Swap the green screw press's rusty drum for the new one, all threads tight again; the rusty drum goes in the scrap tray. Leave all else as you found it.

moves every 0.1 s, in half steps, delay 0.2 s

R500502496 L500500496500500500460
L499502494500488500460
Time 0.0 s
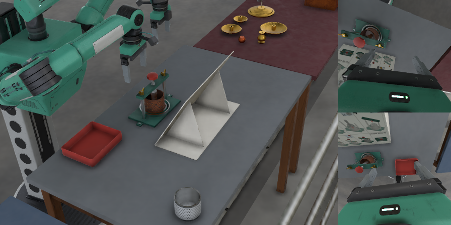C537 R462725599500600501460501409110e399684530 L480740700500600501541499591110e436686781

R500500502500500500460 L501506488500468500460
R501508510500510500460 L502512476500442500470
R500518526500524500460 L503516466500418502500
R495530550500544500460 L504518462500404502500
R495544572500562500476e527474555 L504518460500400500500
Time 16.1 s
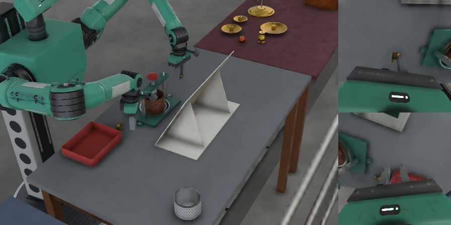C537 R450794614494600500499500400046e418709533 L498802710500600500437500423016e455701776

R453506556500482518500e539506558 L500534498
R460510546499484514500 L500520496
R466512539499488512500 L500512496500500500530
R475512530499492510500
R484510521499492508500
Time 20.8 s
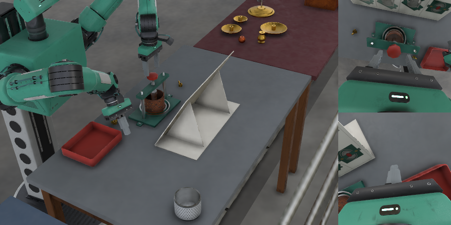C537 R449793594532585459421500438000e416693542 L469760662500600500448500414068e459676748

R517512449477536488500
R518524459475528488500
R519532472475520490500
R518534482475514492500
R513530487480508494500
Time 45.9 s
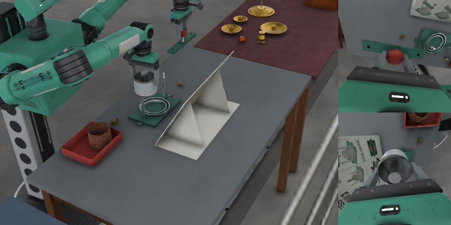C537 R467754637500600500408500540089e423688558 L502750722500600500448500414047e442710790

R515510596e533512603
R512546569e531526579
R506580539e529538551
R505596511e525544528
R502596498
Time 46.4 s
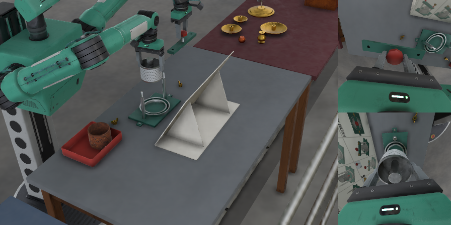C537 R471760662500600499408500540089e431693578 L502750722500600500448500414047e442710789

R501584494
R498568496
R498554496
R500538496
R500526496
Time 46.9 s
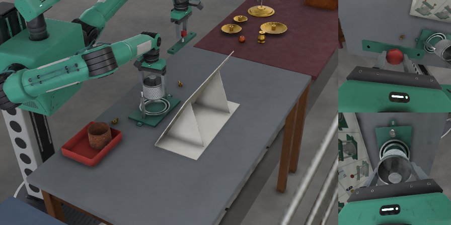C537 R471783663500600500408500540089e435703580 L502750722500600500448500414047e442710789

R500516496
R500510496
R500504496
hold
hold
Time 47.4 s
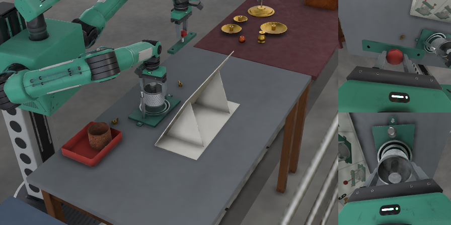C537 R471789663500600500408500540089e436706580 L502750722500600500448500414047e442710789

R500498498
hold
R500508498
R500524498
R500532498
R498532498
R498524496
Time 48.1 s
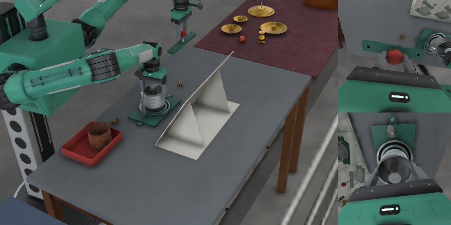C537 R471793663500600500408500540089e437708581 L502750722500600500448500414047e442710789

R500514496
R500506498500500500521
R500506498
hold
hold
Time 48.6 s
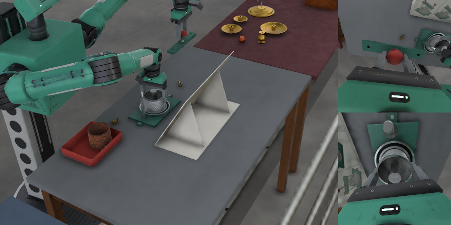C537 R471798663500600500408500540108e438710581 L502750722500600500448500414047e442710789

R500488496
R500466496 L500494496
R500440498
R498416498e486454505
R498402498500500500460 L495494487
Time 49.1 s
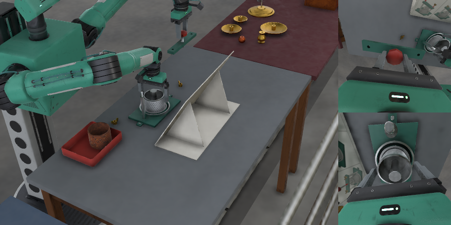C537 R471793663500600500408500540110e436707580 L502750722500600500448500414047e442710789

R496396496500498500460 L485494468
R483406486500482500460 L473494443
R460424474500454502466 L461494420
R437452462500430502500 L454492407e519460472
R424482455500418502500 L451492405
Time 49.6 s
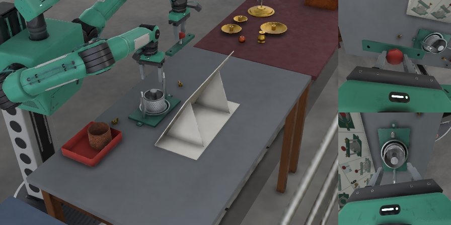C537 R468767662501600500405501530051e431694575 L497750714500600500449500414047e444703786

R418500454500410502500 L451494405
R418506454500408502500e491516449 L453494405
R418508454500408502500e490516453 L453494403
R418508454500408502500e492522455 L451494403
R426516457500408502500e498530462 L452494407
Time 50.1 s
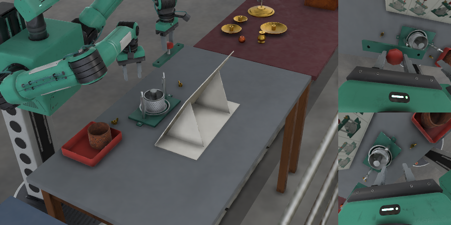C537 R447763650501600500412501452046e426697557 L484750689500600500449500414047e450687771

R437528464500408502500e503536472 L456494412
R452546473500408504500e512548483 L461502422
R472564481500408502500e518560496 L470516439
R487576491500412502500e522562502 L482526460
R494584495500416502500 L492528479
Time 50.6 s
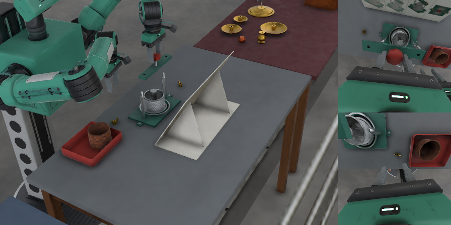C537 R430771641500600500481500402046e427708548 L471751667500600500448500414047e456675752

R498582498500434500500 L499524492
R500572498500464500500 L500516496
R500558498500488500500 L500508496
R500544498 L500504498
R500532496
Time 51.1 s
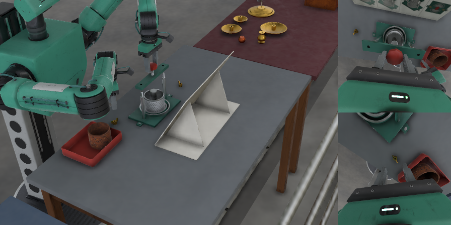C537 R429792641500600500538500407046e431723548 L469758663500600500448500414047e458675748

R500524498
R500514498
R500508498
hold
hold
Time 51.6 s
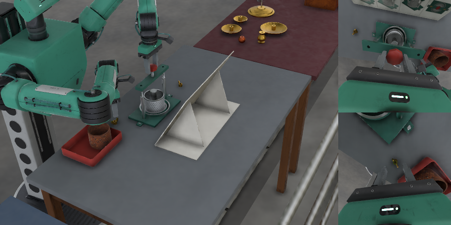C537 R429799641500600500538500407046e431726549 L469759663500600500448500414047e458675749

hold
L500504496
L500514496
L500516498
L500512498
L500510498
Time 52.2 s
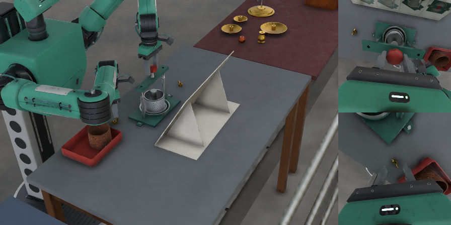C537 R429799641500600500537500407046e431726549 L469762663500600500448500414047e459676748

R500502496 L500510496
L500506496
L500504498
hold
hold
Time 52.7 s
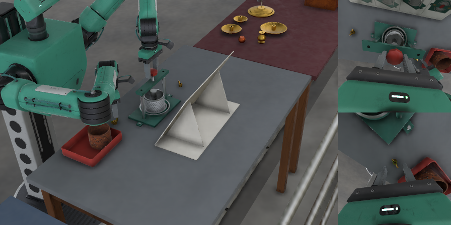C537 R429799641500600500537500407046e431727549 L469765663500600500448500414047e460676747

L502496496
hold
hold
L500510498e505514511
L500522498
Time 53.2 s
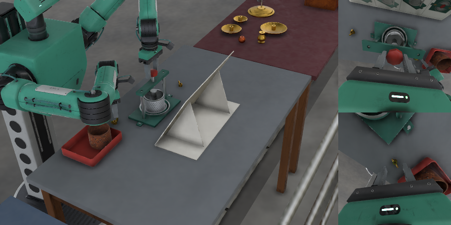C537 R429799641500600500537500407046e431727549 L469766663500600500448500414047e461676747

L500520498
L500516496500500500521
hold
hold
hold
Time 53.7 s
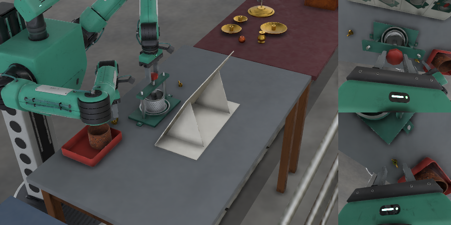C537 R428799641500600500537500407046e431727549 L469770663500600500448500414064e463678746

L500498500
L500478498
L502456500
R500500498 L513438513500506500500
L525434534500514500478e472516566
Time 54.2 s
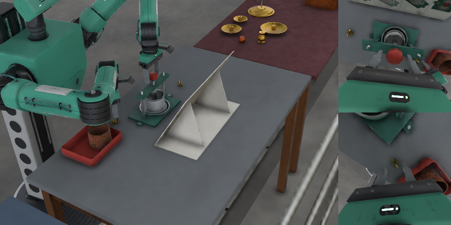C537 R429799641500600500537500407046e431727549 L469767663500600500449500414068e461677747

L539462560500522500500e478544582
L551494579502530500500e482564591
L556510590502534500500
L556514592502534500500
L556512590502534500500
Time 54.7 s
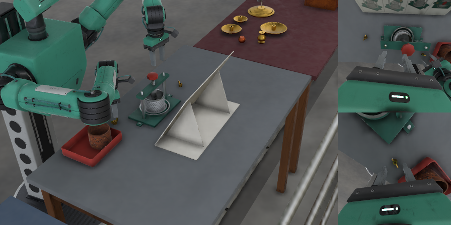C537 R429799641500600500537500407046e431727549 L479757678500600500433500426046e455688767

L556514590502536500500
L554524587502538500500e474578562
L551540581502540500500e479580552
L539566560502540498500
L525590538502540498500
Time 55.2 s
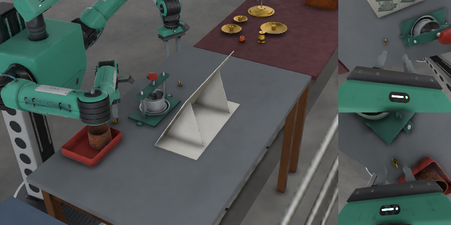C537 R428799641500600500537500407046e431727549 L493761703499600499412499453046e448706783

L512600517502538498500
L504598502502534500500
L500586498500524500500
L500572498500514498500
L500554498e504522502
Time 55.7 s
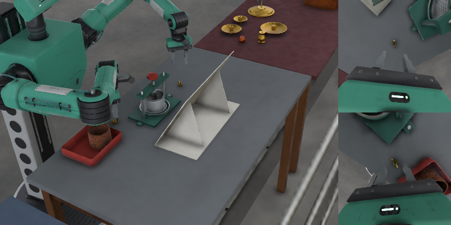C537 R429799641500600500537500407046e431727549 L498785710499600500401499486046e450715785

L500542498
L502528498500500500500
L502518498
L500512498
L500506498
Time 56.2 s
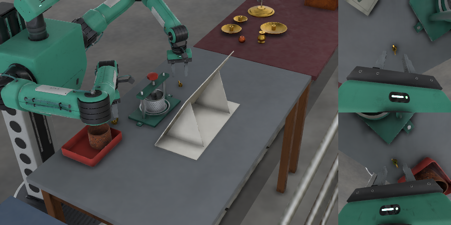C537 R429799641500600500537500407046e431727549 L498797710500600500401500490046e452717784

hold
hold
R498524496 L500524498500502500500
R499546494500498500500 L500548498500504500500
R501552494 L500554498
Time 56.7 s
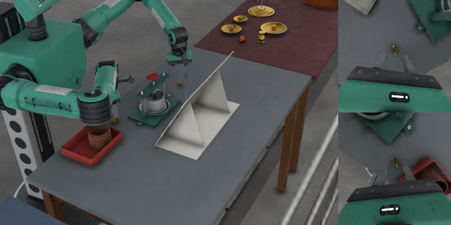C537 R429799641500600500537500407046e431728549 L498799710500600500400500490046e452717784

R500546496 L500546500
R498532498 L500532500
R500518498500500500460 L500518498500500500460
R502508498500500500460 L500506496500500500460
R502502498502500500460 L500502496500500500468
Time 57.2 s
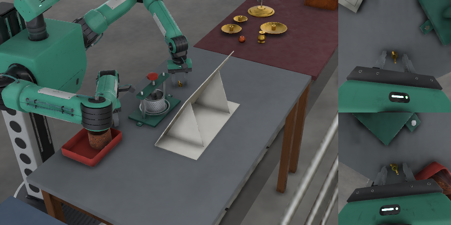C537 R428811640500600500538500408046e432734549 L498811710500600500400500492043e455718782

R500500498502500500477 L500502498
hold
hold
R502498498 L500498498
R502482498 L500482498
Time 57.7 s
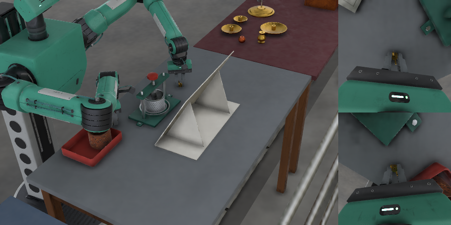C537 R428811640500600500538500408016e432734549 L498811710500600500400500492016e455718782

R500462496 L502460496
R498434496e499452506 L502430496e476506520
R500410498500502500500 L500406496500496500500
R500398498500506500500 L500394498500474500500
R502396496500512500500 L500392496502450502500
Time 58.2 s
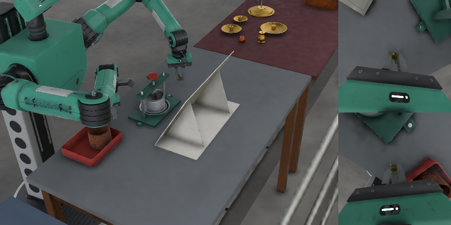C537 R428797640500600500538500407016e431725548 L498796710501600500400501491016e451717785

R508396499500520500500 L499394488502428502500
R518402500500524502500 L494398479502412500500e492474497
R546420504500526502500 L478422456500402500500
R575444509500528500500e503466528 L462448428500400502500
R593470511500524500500e511480533 L454474413500408502500
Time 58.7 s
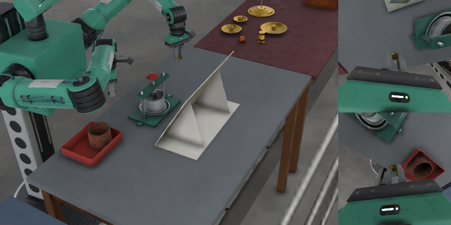C537 R433770641500600500520500402016e427710547 L495769706501600500431500428016e448708784

R596490509500522500500e517494538 L452488409500418500500
R586500508500518498500 L455496420500430500500
R570504506500514498500 L464502434500444502500
R550512505500510498500 L474512451498458502500
R532520503500506498500 L483520466498472500500
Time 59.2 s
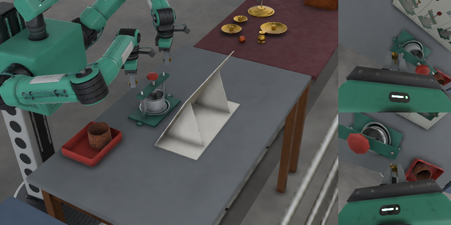C537 R456766644499600500501500400016e430709554 L483765685500600501496501400016e455690769

R516520499 L492520481500486500500
R506518499 L497518492e505514507
R502514498 L500512496
R500508498 L502508498
hold
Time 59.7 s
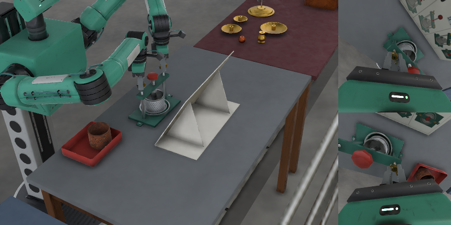C537 R460770645500600500498500400016e431711555 L480770681500600500509500400016e457688765

L500502498500500500500
L500500498
hold
R502502498 L502502496
R502508498 L500508496
R500514496 L500514498
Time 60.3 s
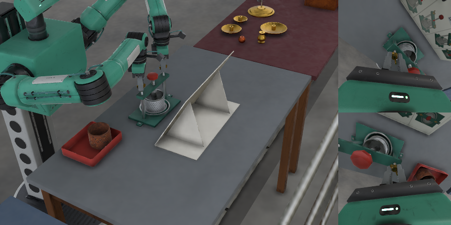C537 R460770645500600500498500400016e431712555 L480770681500600500509500400016e458689765

R500516496 L500516498
R500514496500502500500 L500516498
R500514498 L500514498
R500514498 L500514498
R500512498 L502512496
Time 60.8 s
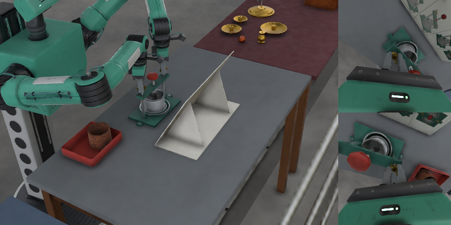C537 R460774644500600500497500400016e432713555 L480774681500600500509500400016e459689764

R502508498502506500500 L502510496500506500500
R502506498502538500500 L502506498500538500500
R502506498500574500500 L502506498500574500500
R502506498500592500500e499476514 L502506498500592500500e502530520
R502506498500596500500 L502506498500596500500
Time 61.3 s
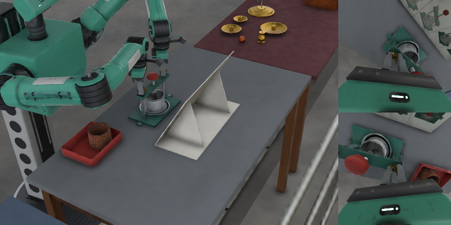C537 R460775644500600500478500402016e432713555 L480775681500600500489500401016e459691764

R502506498500594500500 L502506496498594500500
R502506498500594498500 L502506496498594500500e502530516
R502506498500596498500 L502506496498596500500
R502506498500592498500 L500506496500594500500
R502506498502582500500 L500506496500582500500
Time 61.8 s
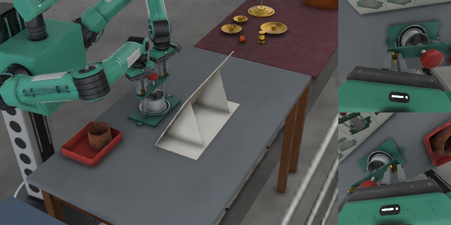C537 R460775644500600499410500456016e430706557 L480775681500600500416500446016e461696767

R502506498502570498500e499478516 L500506496500568500500e499524516
R502506498500548498500 L500506496500548500500
R502506498500528500500 L500504496498528502500
L500504496500514502500
hold
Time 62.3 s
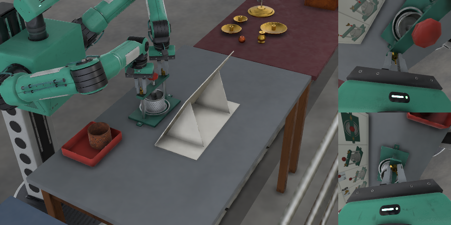C537 R460775644500600500401500516016e429702558 L480775681501600501400501505016e462699767

hold
R502506498500502500530 L500506496500500500530
hold
hold
hold
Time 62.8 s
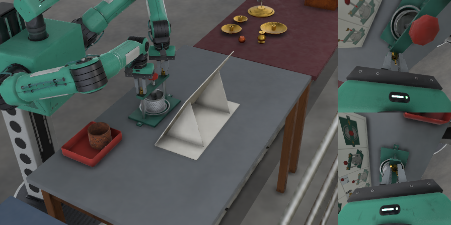C537 R460776644500600499402500520039e429702558 L480776681501600501400501508039e462699767

R497498494502498500500 L502496500500498500500
R484488478502490500500 L514486517500490502500
R469478463500482500500 L529476535500482502500
R459484470500478500500 L539482532500478500500
R455496488500478500500 L543496514500478500500
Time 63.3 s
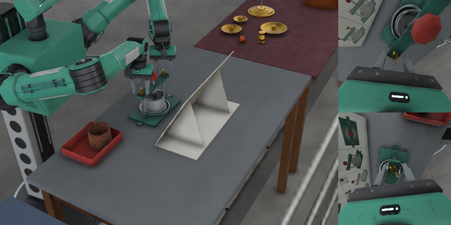C537 R458774642500600500401500515046e426701553 L482774684500600500400500503046e459700771

R465502507500478502500 L539502492500478500500
R477504526500476502500 L531502473502478498500
R487504537500476502500 L520502460502476498500
R498502538500478500500 L508502457500476500500e519488472
R519502530502478500500 L487500465500478500500e509494485
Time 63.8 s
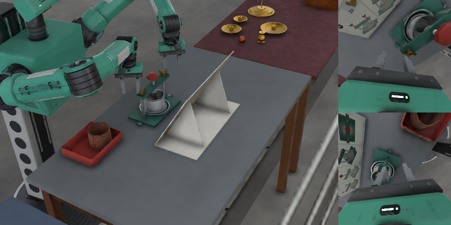C537 R449773643500600500400500493046e427701554 L491772684500600501402500482047e462697766

R537502515502476500500 L468502477500478500500
R541502494500476500500 L458500494500478500500
R538500475500478500500 L459500512500476500500
R532502459500478500500 L463502531498476500500
R521502450500478500500 L474502542500478502500
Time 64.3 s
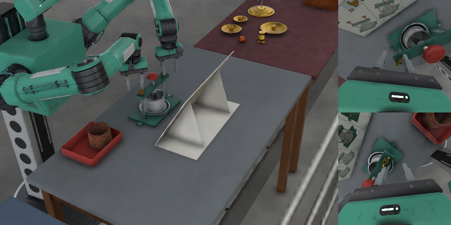C537 R455773647500600500404500472045e430704557 L485772679500600501408500461046e461694765

R503502450500478500500e487500469 L494502546500478502500
R484502456500478500500 L514502540500478500500
R468502473500478500500 L530502525502478500500e487524527
R463502491500478500500 L539502510502478500500e501514506
R465502509500478502500 L539502490502478500500
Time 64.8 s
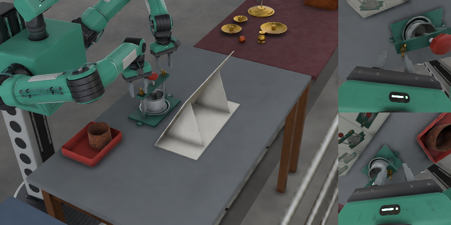C537 R456773636500600500412500452046e426706547 L483773690500600499419500442047e455700775

R474502526500476502500 L533502473502478500500
R489502535500476502500 L518500461500478500500
R505502537500478500500 L500500458500478500500
R523502528502478500500 L479500466500476498500
R541502516502476500500 L464500475500476498500
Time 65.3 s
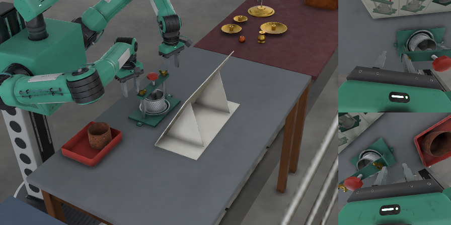C537 R450773642500600500425500434045e428706552 L490773685499600500432500426046e460695767

R547500494500476500500 L454500494500478500500
R545500474500478500500 L454502516498478502500e474520540
R536502459502478500500 L461502531498478502500e467532555
R522502454500478500500 L472502538500478502500e467536555
R502502456500478500500 L494500538502478500500e471536550
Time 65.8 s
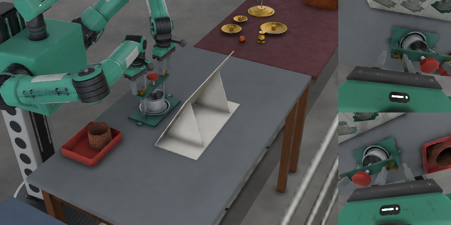C537 R460773641500600500441500420046e429710552 L480773684500600500450500413046e456695771

R483502462500478500500 L515502536502478500500
R468502477500478500500 L530502519502478500500
R462502498500478500500 L540500500502478500500
R464502515500478500500 L542500484502476500500
R472502525500476500500 L534502475500476500500
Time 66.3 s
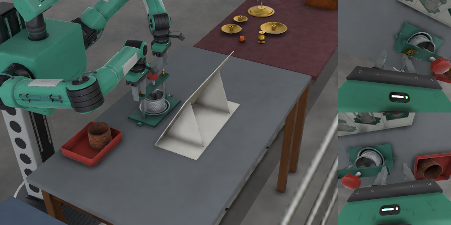C537 R457773633500600500459500409046e426711545 L482773692500600500470500405047e453699776

R491502535500476502500 L515502463500478500500
R513502537500478502500 L494500457500478498500
R532502527502478500500 L473500463500476498500
R547502510502478500500e515504532 L458500480500476500500
R553500495500478500500 L448500493498478500500
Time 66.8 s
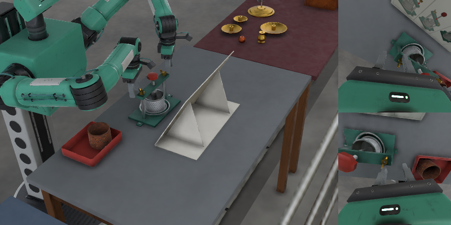C537 R455773641500600500480500402045e430713552 L485773685500600501491501400046e458691767

R552500485500478498500 L449500503498478500500e479514530
R537502469500478498500 L462502521500478502500e474526544
R518502457500478500500 L479502534502478502500e471536552
R494502461500478500500 L503502534502478502500e476536546
R475502470500478500500 L521502528500478500500e479528536
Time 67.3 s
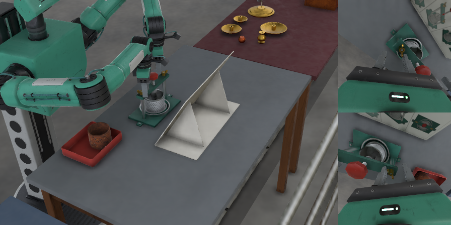C537 R466773638500600500501500400046e430715550 L474773687500600500513500401047e453694773

R464502481500478500500 L537502517500478500500e488516519
R461502492500478500500 L542500506502478500500e499506506
R469502511500476500500 L538502485502478500500
R481502530500476502500 L527502466502478500500
R500502538500478502500 L508500459500476500500
